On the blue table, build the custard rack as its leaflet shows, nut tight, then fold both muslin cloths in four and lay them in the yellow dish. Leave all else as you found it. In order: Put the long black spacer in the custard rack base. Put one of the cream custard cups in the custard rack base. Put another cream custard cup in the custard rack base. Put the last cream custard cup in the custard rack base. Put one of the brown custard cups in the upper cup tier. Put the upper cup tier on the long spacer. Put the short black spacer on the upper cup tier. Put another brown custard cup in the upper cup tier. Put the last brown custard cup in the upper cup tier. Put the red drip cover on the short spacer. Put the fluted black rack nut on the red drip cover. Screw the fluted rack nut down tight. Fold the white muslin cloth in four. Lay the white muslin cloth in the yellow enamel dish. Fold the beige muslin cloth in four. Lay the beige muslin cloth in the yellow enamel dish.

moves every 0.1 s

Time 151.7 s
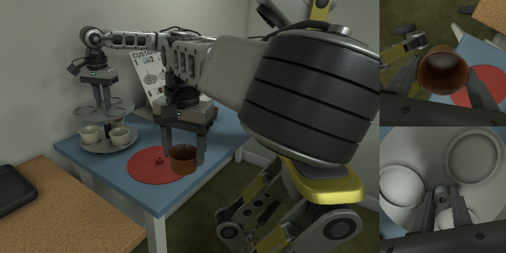C528 R427586444500600501405500532022e490541477 L495582360500600500411500546066e519521292

R501502500
R500502500
R500502499
R500502499
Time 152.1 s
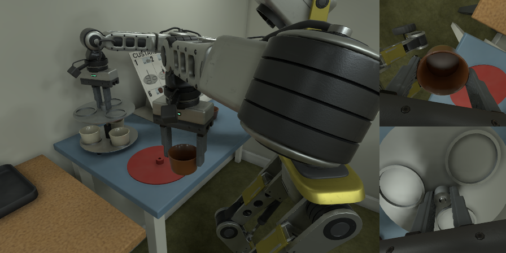C528 R427588444500600500405500532022e490542478 L495582360500600500411500546066e519521292

R501502500
R501502500
R500502500
R500502500
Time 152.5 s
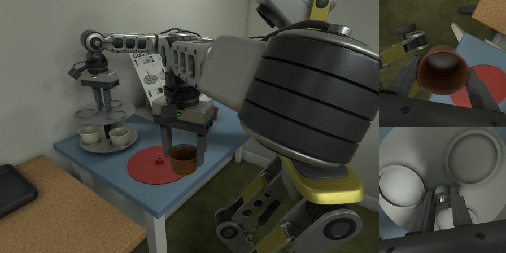C528 R427589444500600500405500532022e490543478 L495582360500600500411500546066e519521292

R501502500
R501502500
R500502499
R500502500
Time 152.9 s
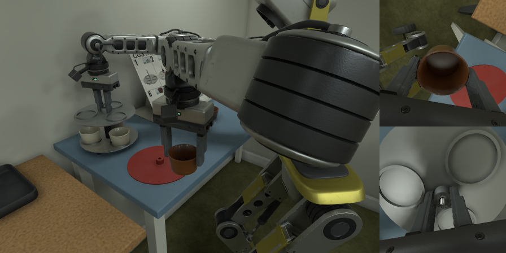C528 R427591444500600500405500532022e490543478 L495582360500600500411500546066e519521292

R501502500
R501502500
R500502500
R500502500
